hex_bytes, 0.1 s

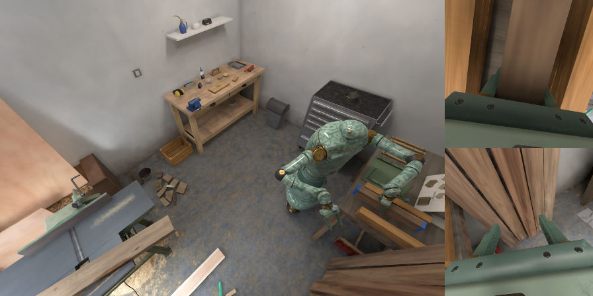R 640 1272 383, 31 58 -76, -93 2 -37, 74. L 1060 1339 517, 22 95 -22, -73 0 -69, 55. Base. Camera 2236, -6 75 66, 100 8 0

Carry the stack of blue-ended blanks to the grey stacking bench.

8037CD8347FF7648045427CF7FC89C800800800980800800800
